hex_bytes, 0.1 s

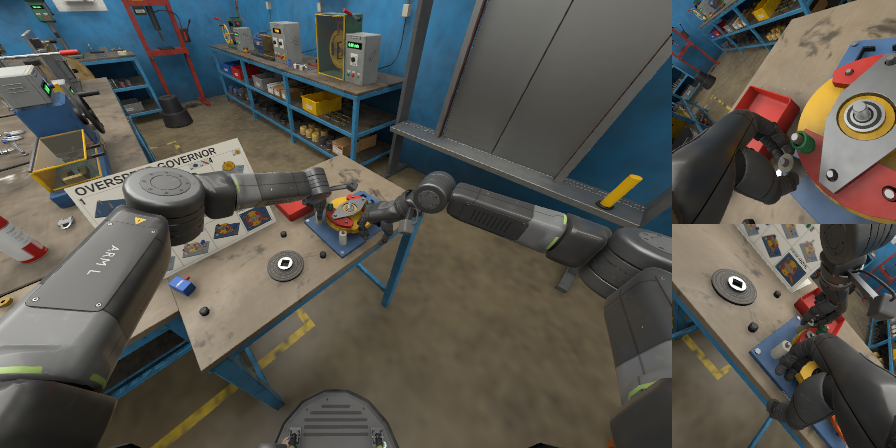R 106 478 419, 0 100 1, -85 -1 52, 30, tips 15 24 125, 24 69 125, 6 69 125, -10 41 66, -21 39 60. L -59 521 570, -2 100 2, 17 2 -98, 20, tips 14 -28 124, 24 -63 125, 6 -63 126, -11 -43 56, -22 -42 51. Base. Head 0 45. Camera 578, 0 71 70, 100 0 0

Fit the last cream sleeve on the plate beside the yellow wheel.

800800800800800800AF080080080080080080080080080080080080080080080080080679A800800800BAD8008188008017DE7FF8007D780380180881C800800800800800800800800
